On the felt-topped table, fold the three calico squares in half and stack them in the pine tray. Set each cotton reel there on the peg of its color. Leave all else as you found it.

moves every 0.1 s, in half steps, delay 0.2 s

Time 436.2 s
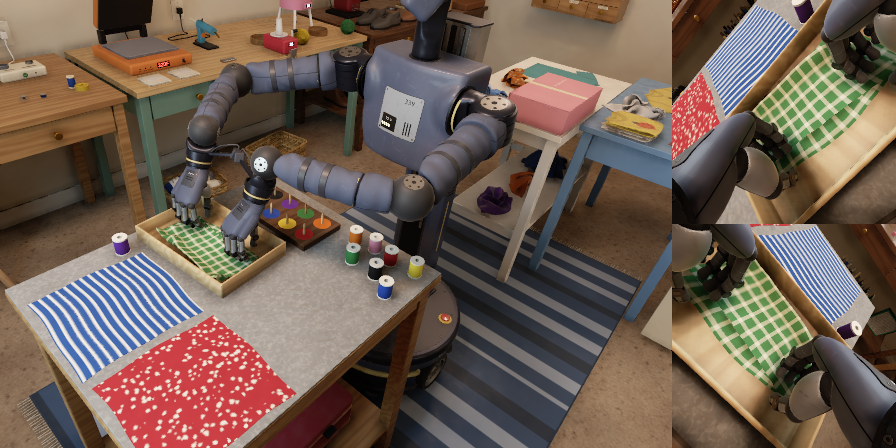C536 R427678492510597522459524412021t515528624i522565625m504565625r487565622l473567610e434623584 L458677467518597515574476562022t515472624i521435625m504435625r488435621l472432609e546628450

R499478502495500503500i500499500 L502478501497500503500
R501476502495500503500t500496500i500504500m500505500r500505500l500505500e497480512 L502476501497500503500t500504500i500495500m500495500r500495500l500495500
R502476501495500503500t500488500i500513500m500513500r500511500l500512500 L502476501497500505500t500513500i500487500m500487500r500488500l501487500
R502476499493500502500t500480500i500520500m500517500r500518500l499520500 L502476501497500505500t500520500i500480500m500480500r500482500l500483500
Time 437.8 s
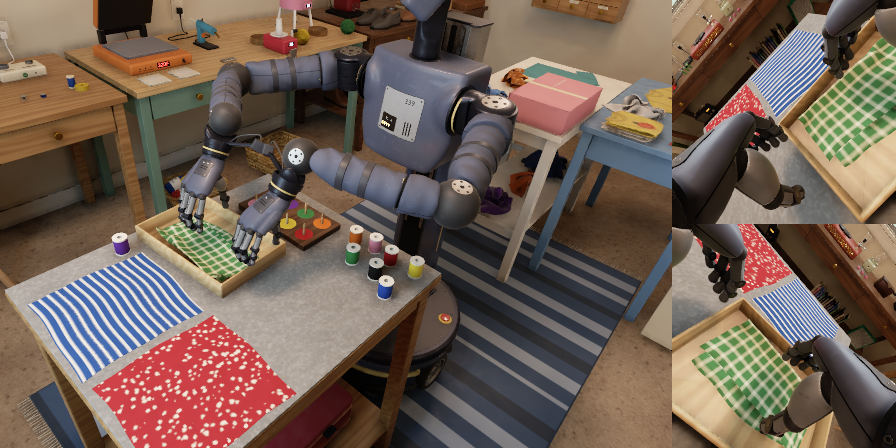C536 R439662472503600507454508411083t515497624i521596626m504596625r487596622l472597606e436619570 L470661446506600505579493561063t515492624i521415625m504415625r488414621l472412610e565622437

R530502450498500501500 L530502442
R532504451498500501500 L530504442499500502500
R530502450 L529502439
R530502450498500501500 L529502439498500501500
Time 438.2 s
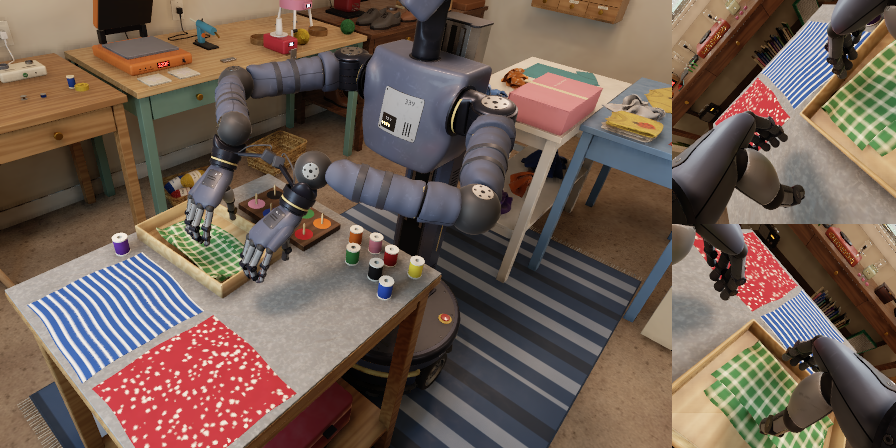C536 R446662460502600506454506411083t515497624i521596626m504596625r487596622l472597606e440618557 L477662432504600504579494560063t515492624i521415625m504415625r488414621l472412610e576622433

R528502450 L529502439
R528502450 L526502441
R528502450 L526502441499500502500e524490494
R526502449498500501500 L524502440
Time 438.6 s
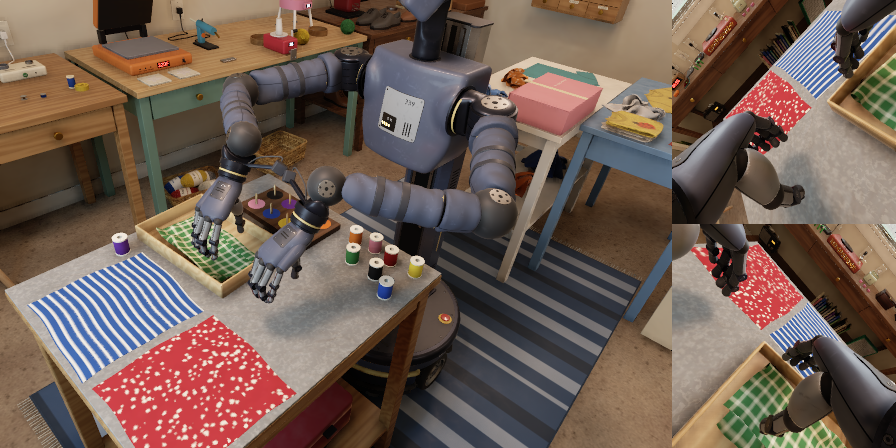C536 R451662450502600505454505411083t515497624i521596626m504596625r487596622l472597606e444618549 L482662420504600503579496561063t515492624i521415625m504415625r488414621l472412610e581622432

R524502450 L523502444
R521502452 L521502446
R519502453 L518502449
R516504455 L516504450
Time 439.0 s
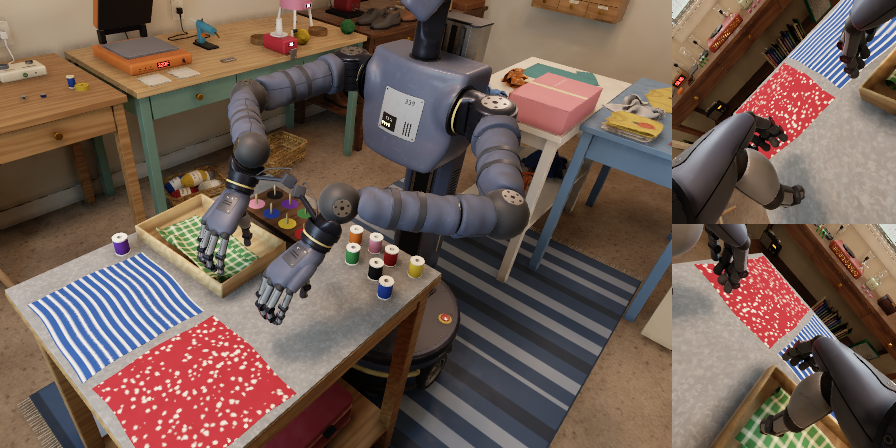C536 R457662439501600504454504411083t515497624i521596626m504596625r487596622l472597606e451618538 L487662407503600503579496561063t515492624i521415625m504415625r488414621l472412610e585621431

R516516450500500500500 L514516448
R512528447501500498500 L513530445501498498500
R511542451 L509542451
R507546458502500499500 L507546458501500498500
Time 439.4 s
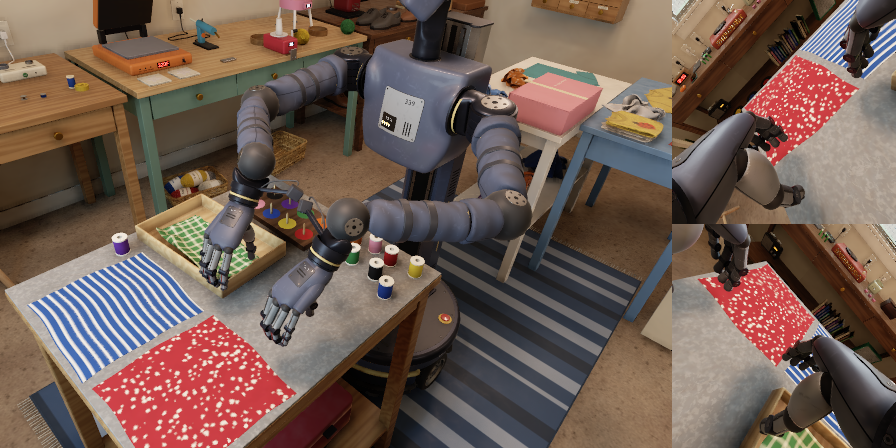C536 R460663429501600504454504411083t515497624i521596626m504596625r487596622l472597606e461618529 L491663396503600503579496561063t515492624i521415625m504415625r488414621l472412610e586622431

R505544472 L505544474
R502538484 L504540486
R500532494 L502534494500500500500
R499528498 L498528499
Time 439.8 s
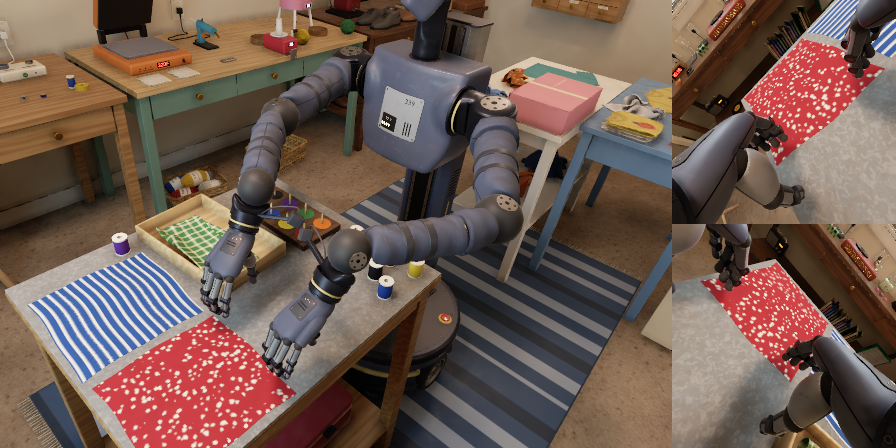C536 R462673419503600506454507411083t515497624i521596626m504596625r487596622l472597606e475622519 L493673387504600504579494561063t515492624i521415625m504415625r488414621l472412610e583626432

R500526500 L499524502e500500500
R500522500 L500520500e499494498
R500516500 L501516498e500500500
R500514500 L500512500e498500499
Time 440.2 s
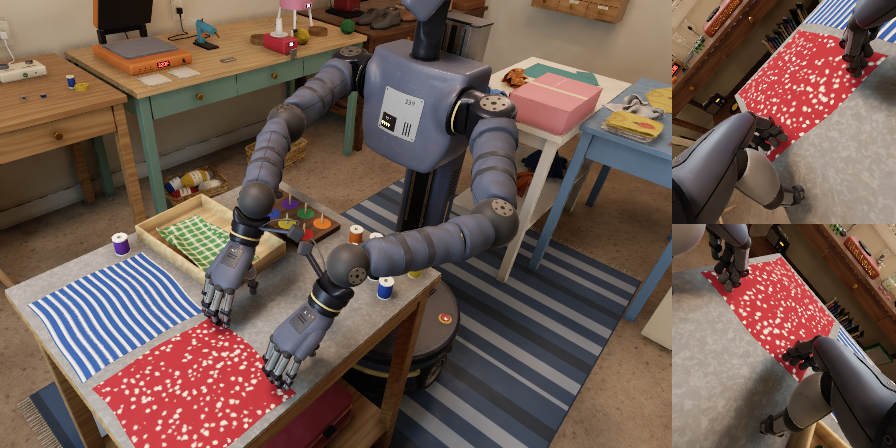C536 R462679419503600506454506411083t515497624i521596626m504596625r487596622l472597606e477624518 L493678387504600504579494561063t515492624i521415625m504415625r488414621l472412610e583627433

L499508502
L500506500
hold
hold
